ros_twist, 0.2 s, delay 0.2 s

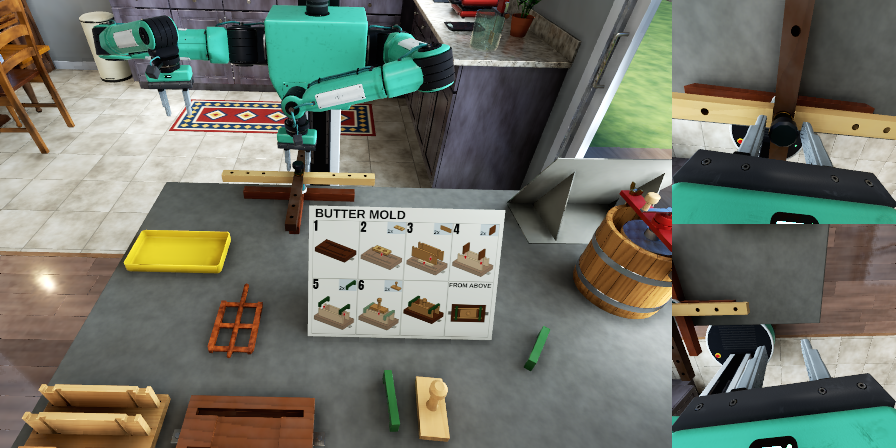R 404 -385 285, 0 0 -100, 15 -99 0, 46. L 427 -49 119, 0 -1 -100, -6 -100 1, 46. Base. Camera 1465 60 787, -76 1 -65, -1 100 2

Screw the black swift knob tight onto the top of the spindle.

right_twist: {linear: {x: 0.000, y: 0.000, z: 0.000}, angular: {x: 0.00, y: 0.00, z: 0.00}}
right_gripper: {position: 0.046}
left_twist: {linear: {x: 0.002, y: 0.000, z: -0.002}, angular: {x: 0.02, y: 0.00, z: 2.03}}
left_gripper: {position: 0.046}
cmd_vel: {linear: {x: 0.000, y: 0.000}, angular: {z: 0.00}}
